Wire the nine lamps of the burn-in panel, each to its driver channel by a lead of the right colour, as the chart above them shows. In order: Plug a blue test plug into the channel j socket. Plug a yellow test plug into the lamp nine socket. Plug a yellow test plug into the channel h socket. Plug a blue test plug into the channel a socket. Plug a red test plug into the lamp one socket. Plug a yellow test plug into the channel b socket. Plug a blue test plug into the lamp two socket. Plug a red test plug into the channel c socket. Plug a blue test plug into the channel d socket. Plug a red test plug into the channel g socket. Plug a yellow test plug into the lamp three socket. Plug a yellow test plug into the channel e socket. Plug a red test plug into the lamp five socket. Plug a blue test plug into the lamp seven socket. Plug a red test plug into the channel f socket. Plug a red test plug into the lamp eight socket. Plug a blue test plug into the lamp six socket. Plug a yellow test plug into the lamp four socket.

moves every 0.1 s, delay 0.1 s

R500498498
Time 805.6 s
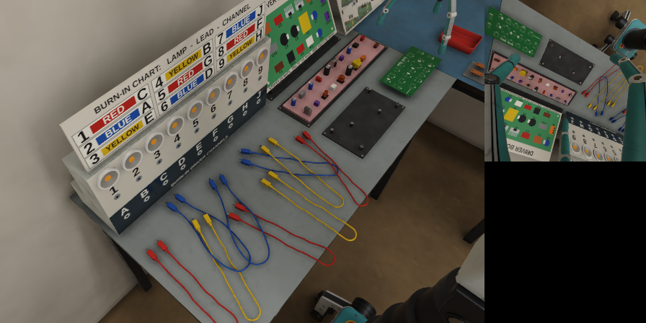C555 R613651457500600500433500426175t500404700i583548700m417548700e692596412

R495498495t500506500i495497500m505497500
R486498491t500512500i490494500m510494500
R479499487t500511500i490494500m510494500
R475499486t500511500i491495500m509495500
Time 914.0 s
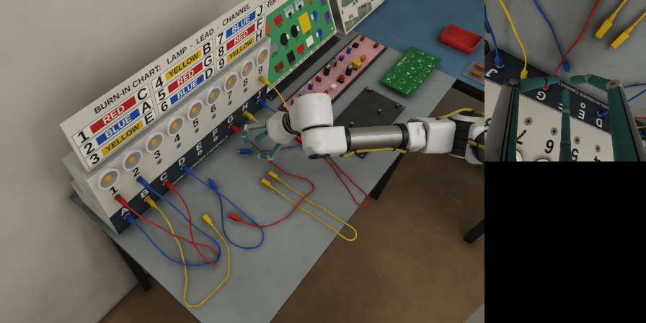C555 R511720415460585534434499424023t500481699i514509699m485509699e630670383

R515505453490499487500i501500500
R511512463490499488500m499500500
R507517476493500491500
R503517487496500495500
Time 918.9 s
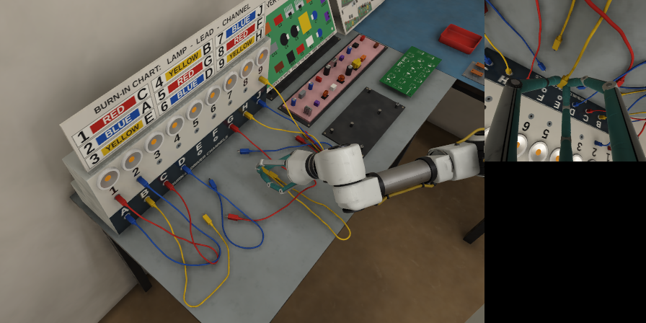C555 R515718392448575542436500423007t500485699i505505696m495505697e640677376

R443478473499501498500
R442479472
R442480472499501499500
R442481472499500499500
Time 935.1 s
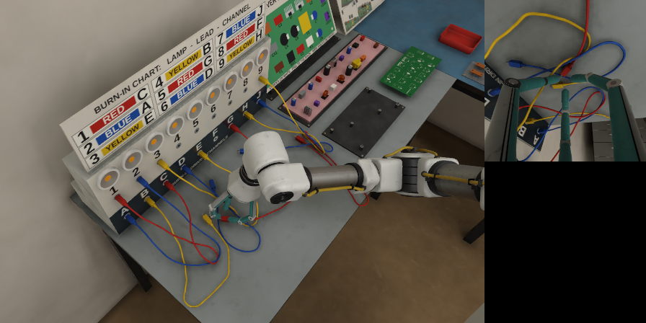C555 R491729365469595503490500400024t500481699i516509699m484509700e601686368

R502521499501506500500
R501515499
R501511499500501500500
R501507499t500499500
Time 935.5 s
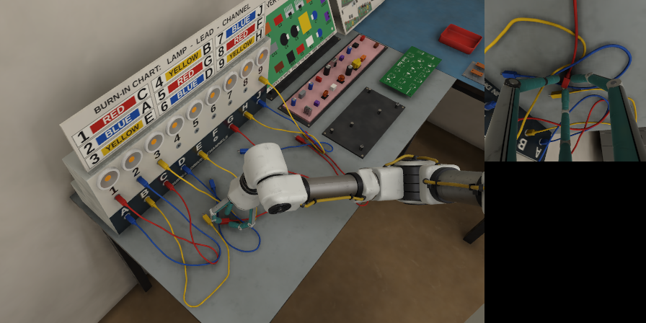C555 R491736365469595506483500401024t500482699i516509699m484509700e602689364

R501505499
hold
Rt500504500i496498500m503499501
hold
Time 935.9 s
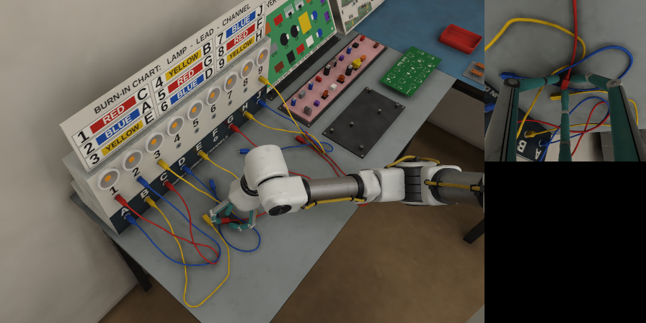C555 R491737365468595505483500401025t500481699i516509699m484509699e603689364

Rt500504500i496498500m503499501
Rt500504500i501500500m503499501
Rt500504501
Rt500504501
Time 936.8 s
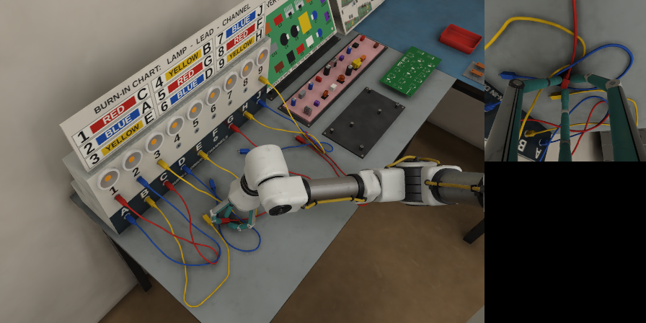C555 R491737365468595505483500401020t500486700i515509700m485508699e603689364

hold
Rm505498500
hold
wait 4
Rt500503499i496498499m504498499
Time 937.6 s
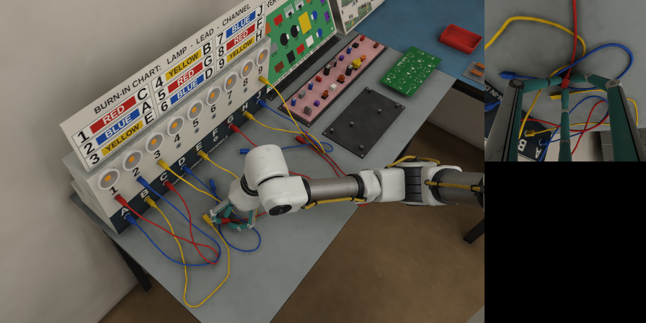C555 R491737365468595505483500401019t500486700i515509700m485508699e603689364

Rt500506498i492496497m507496498
R503506499501500503500
R505507499502500510500i495496498
R507508499503500517500i497496499
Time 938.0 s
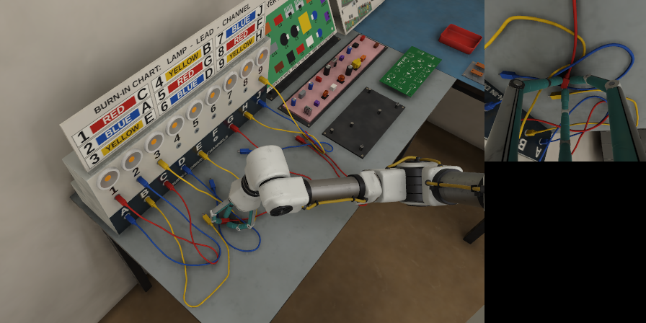C555 R491737365465594506483500401016t500488699i512508698m486508698e603690364

R508508499504500521500
R507507498504500522500
R506507498504500522500i497496499
R505506498504500518500
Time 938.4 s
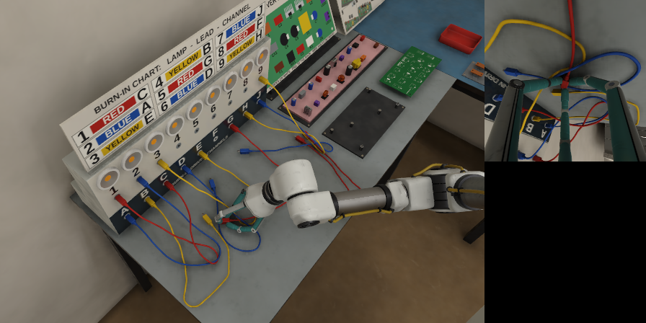C555 R491738365444582509483500401014t500488699i509508697m485508699e620693361

R504505499503500511500
hold
R500503499
hold
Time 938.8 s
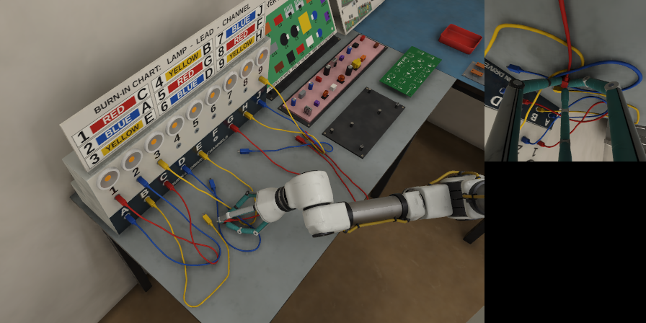C555 R492738365433574511484500401013t500488699i506509696m486508700e630694358

hold
R498501499499500493500
R497499499497500485500
R496497498496500479500
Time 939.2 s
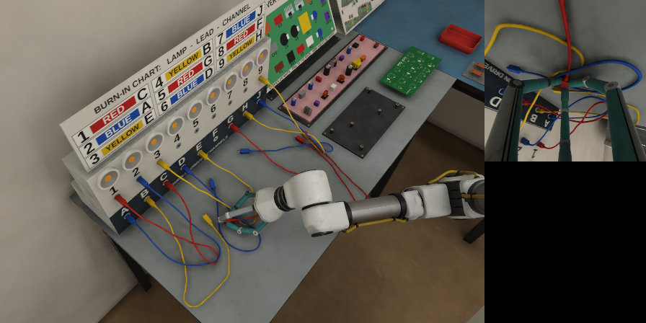C555 R492738365436576511483500401013t500488699i506509696m486507699e629694358

R497497498496500476500e450493514
R497497497497500476500
R497497497497500477500i500496500m507497498
R499498497498500483500t500501499i503498500m504499499
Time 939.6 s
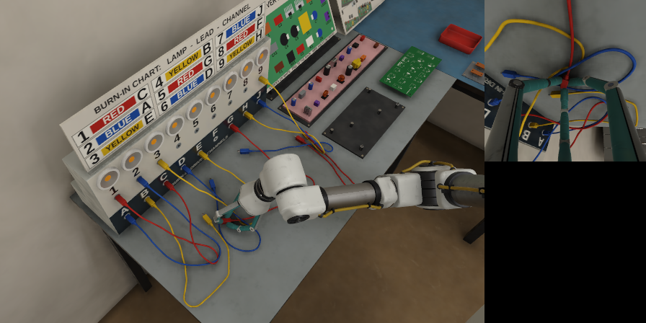C555 R492737365458591507483500401014t500487699i508508697m485506699e613692363

Rt500495500i508501501m499503500
Rt500490501i511503502m495505501
Rt500491500i509504501m494506501
Rt500495500i505503501m495505501
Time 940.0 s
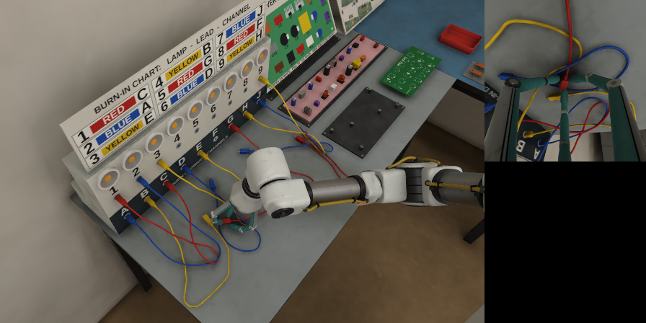C555 R492737364468595506483501401026t500479700i516509699m482509699e604690364

Ri506503501m496504501
Ri506503502
R500499499t500502500i502501502m502499500
R500490499t500504500i501500502m504497500
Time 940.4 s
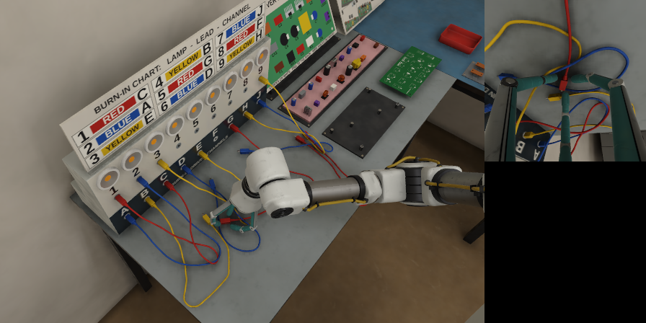C555 R492737364469595506483501401032t500477699i516510698m478513700e603690364

R499480499m504497500
R498472499t500501500i498499500
R499471498t500505499i492495498m507496498
R500479498t500501500i499500500m501499500
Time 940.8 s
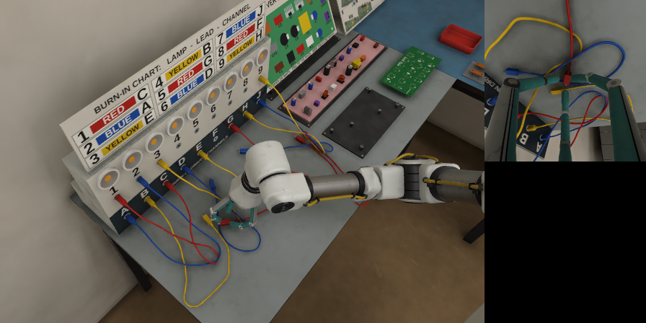C555 R492731364469595506483501401026t500481699i516509700m482510700e602689365

Ri502501500
Rt500498501i504502501m498501501
hold
hold
R499502498500497500500
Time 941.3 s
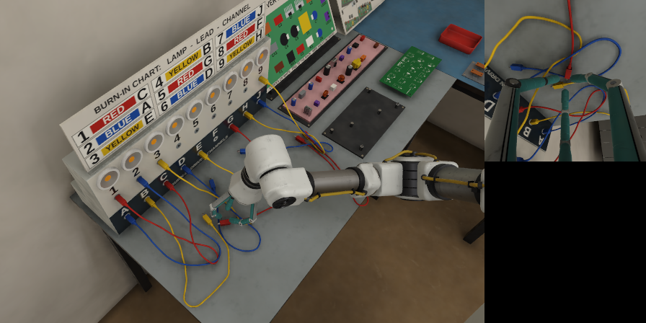C555 R492727364469595506483501401025t500481700i516509700m484509700e600688366

R499506497500493500500
R499512497500488500500
R499516497500485500500
R499518497500483500500
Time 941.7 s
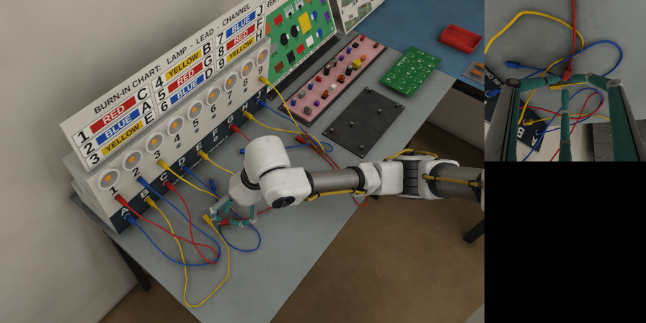C555 R491730363469595503493501400025t500481700i516509700m484509700e601687367

R499517498500483500500
R500514499500485500500
R500510500500488500500
R500506499500492500500
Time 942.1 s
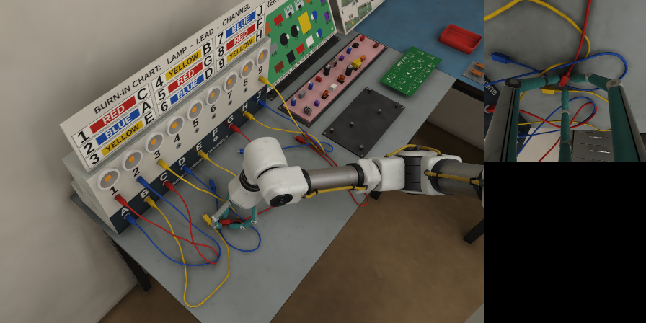C555 R491736363469595497512500401025t500481700i516509700m484509700e603686369

R500504498
hold
R500503499
Ri503502501
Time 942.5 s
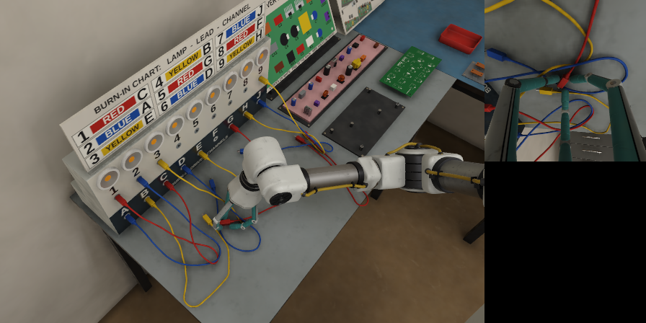C555 R491737363469595495517500402023t500481700i514508698m484509700e603685370

Rt500506500i498499501m504498500
hold
Rt500506500m505497500
Rt500503499m503498499
Rt500506497i497496499m506495497
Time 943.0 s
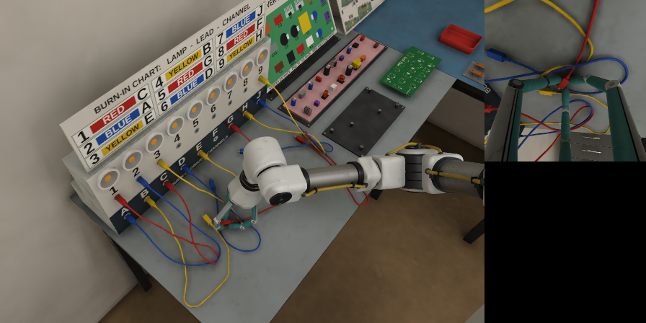C555 R491737363469595495517500402017t500485700i511508698m487508700e603685370

hold
R501502499499501504500t500508498i496495499
R502503499498501512500i497495499m502496499
R505504500497500519500
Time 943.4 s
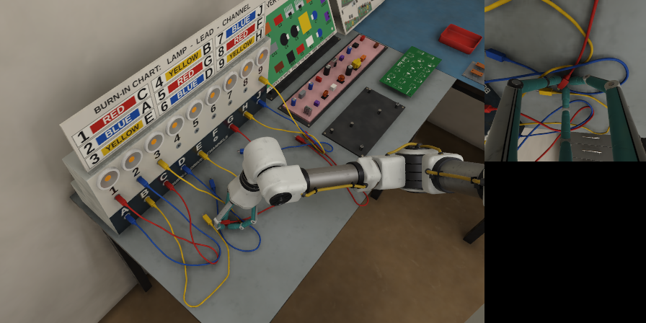C555 R491738363468595495517500401013t500485699i510507698m490507698e604685370

R507504499496500522500i500495500m502495499
R506504500496500523500
R505505500496500523500e553507485
R504504499497500519500i503495501e543506486
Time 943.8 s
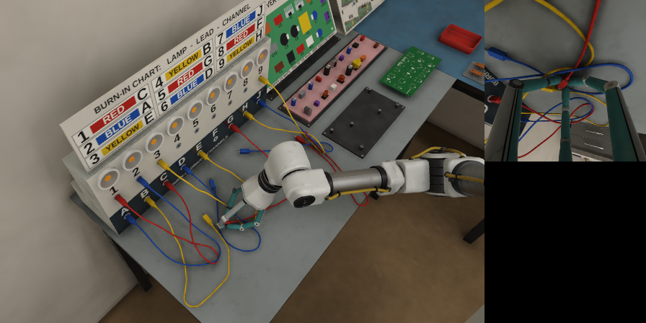C555 R491738363447584491517500402012t500486700i508507697m489507699e620687369

R503503499498501512500
hold
hold
Rm501495499
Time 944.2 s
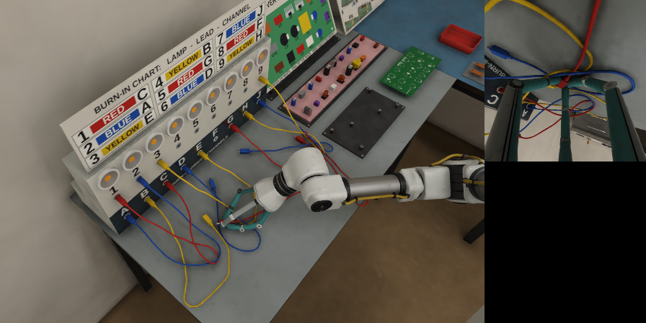C555 R492738363434574489517500401011t500485700i506507697m490506699e630689365

hold
hold
hold
Rt500513495i503493500m505494498
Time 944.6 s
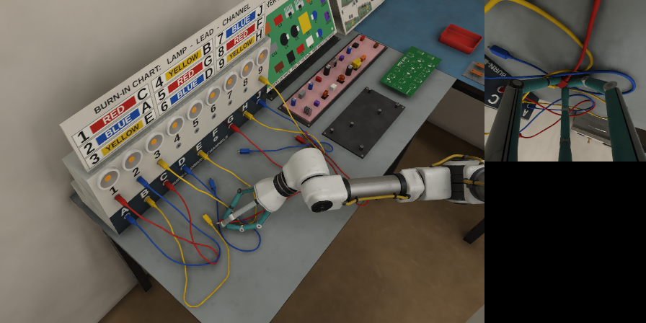C555 R492738363433574489517500401012t500485700i506507697m489506699e631689365

R500501498t500521492i493486496m515487493
R500497498t500529487i482479489m526480486
R500490498500501500500t500531486i481477488m526478485
R500478497500507500500t500527489i486480491m517481490
